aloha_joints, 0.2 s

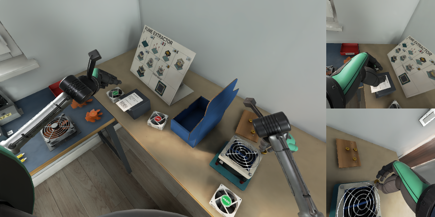R joints 8 18 -20 110 -17 -104 76, 432 -261 133, 0 -1 -100, 47 -88 0, 9, tips 15 35 124, 24 60 125, 6 58 125, -10 40 66, -21 39 60. L joints -5 46 -3 118 11 -53 106, 524 334 247, 65 -41 -64, -54 -84 0, 8, tips 15 -31 124, 15 -63 125, 7 -44 74, -10 -40 66, -21 -39 60. Torso joints 394. Base. Head 15 48. Camera 83 21 650, 64 17 -75, 26 -97 0
[-0.086, 0.809, -0.044, 2.053, 0.184, -0.933, 1.847, 0.08, 0.015, -0.031, 0.124, 0.015, -0.063, 0.125, 0.007, -0.044, 0.074, -0.010, -0.040, 0.066, -0.021, -0.039, 0.060, 0.145, 0.323, -0.344, 1.916, -0.303, -1.817, 1.321, 0.10, 0.015, 0.035, 0.124, 0.024, 0.060, 0.125, 0.006, 0.058, 0.125, -0.010, 0.040, 0.066, -0.021, 0.039, 0.060, 0.394, 0.000, 0.000, 0.000, 0.260, 0.838]

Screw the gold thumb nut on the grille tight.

[-0.086, 0.807, -0.046, 2.054, 0.181, -0.934, 1.848, 0.08, 0.015, -0.030, 0.124, 0.016, -0.062, 0.125, 0.007, -0.044, 0.075, -0.010, -0.040, 0.065, -0.021, -0.039, 0.059, 0.026, 0.535, -0.302, 2.053, -0.016, -1.513, 1.000, 0.05, 0.015, 0.038, 0.123, 0.024, 0.059, 0.125, 0.006, 0.057, 0.125, -0.010, 0.040, 0.067, -0.021, 0.039, 0.060, 0.394, 0.000, 0.000, 0.000, 0.258, 0.838]
